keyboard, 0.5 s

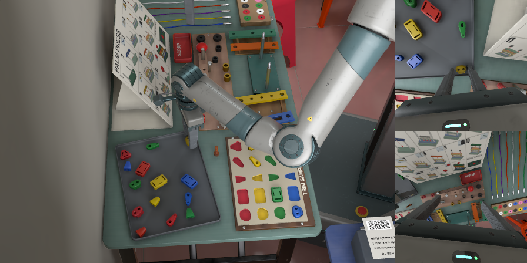R -16 1052 1276, 0 100 0, 32 0 95, 128. L -43 1283 943, 0 100 -1, -32 0 95, 42. Camera 2029, -1 80 60, 100 2 0

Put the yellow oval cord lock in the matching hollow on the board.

L> f3 w1 x12
